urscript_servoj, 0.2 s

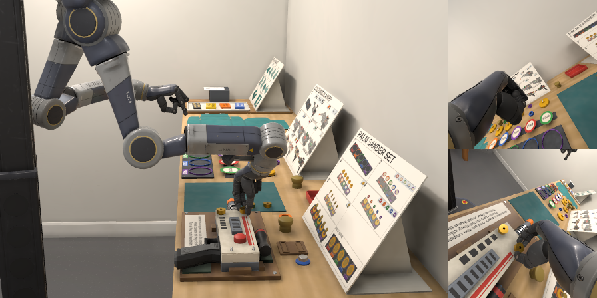R joints 29 25 -19 64 44 -97 -104, 449 -213 64, 1 0 -100, -8 100 0, 18, tips 16 29 124, 24 63 126, 7 61 125, -10 42 56, -22 42 51. L joints 21 -21 20 113 80 -56 -78, 409 276 220, 62 -16 -76, -74 20 -64, 0, tips 21 -44 80, 17 -48 124, 6 -44 74, -10 -40 66, -22 -39 59. Torso joints 796. Base. Camera -39 -1517 614, 30 91 -27, 95 -31 1
servoj([0.4990, 0.4397, -0.3396, 1.1116, 0.7667, -1.6969, -1.8227]) # right
rq_move(208) # right
set_thumb([0.016, 0.029, 0.124]) # right
set_index([0.024, 0.063, 0.126]) # right
set_middle([0.007, 0.061, 0.125]) # right
set_ring([-0.010, 0.042, 0.056]) # right
set_little([-0.022, 0.042, 0.051]) # right
servoj([0.3620, -0.3643, 0.3553, 1.9635, 1.3922, -0.9816, -1.3629]) # left
rq_move(255) # left
set_thumb([0.021, -0.044, 0.080]) # left
set_index([0.017, -0.048, 0.124]) # left
set_middle([0.006, -0.044, 0.074]) # left
set_ring([-0.010, -0.040, 0.066]) # left
set_little([-0.022, -0.039, 0.059]) # left
set_torso([0.796])
set_base([0.000, 0.000, 0.0000])

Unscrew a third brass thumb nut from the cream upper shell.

servoj([0.5080, 0.4030, -0.3183, 1.1594, 0.7574, -1.6723, -1.7623]) # right
rq_move(201) # right
set_thumb([0.015, 0.027, 0.124]) # right
set_index([0.024, 0.066, 0.126]) # right
set_middle([0.007, 0.063, 0.125]) # right
set_ring([-0.010, 0.041, 0.057]) # right
set_little([-0.021, 0.041, 0.052]) # right
servoj([0.3639, -0.3691, 0.3575, 1.9672, 1.3972, -0.9841, -1.3659]) # left
set_thumb([0.021, -0.044, 0.081]) # left
set_index([0.017, -0.048, 0.125]) # left
set_middle([0.006, -0.044, 0.075]) # left
set_little([-0.022, -0.039, 0.060]) # left
set_base([0.000, 0.000, -0.0002])
